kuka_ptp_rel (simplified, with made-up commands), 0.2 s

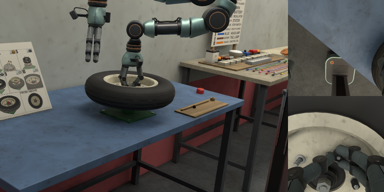R joints 19 -3 65 -2 -84 -25, 517 -216 136, 0 0 -100, 90 43 0, 1, tips 0 -10 144, 12 8 146, -12 10 146. L joints 49 -15 46 -10 -96 101, 637 90 314, 0 0 -100, 0 -100 0, 126, tips 0 75 145, 12 -74 147, -12 -74 147. Torso joints 939. Base. Camera 506 1303 528, -3 -96 -27, -100 1 9

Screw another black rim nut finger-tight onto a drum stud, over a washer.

R: PTP_REL {A1 -0.12, A2 -0.13, A3 0.16, A4 -0.10, A5 0.02, A6 23.98}
R: GRIP(0.0)
R: SET_index({index_x 0.0, index_y 1.0, index_z 0.0})
R: SET_middle({middle_x 0.0, middle_y 1.1, middle_z 0.0})
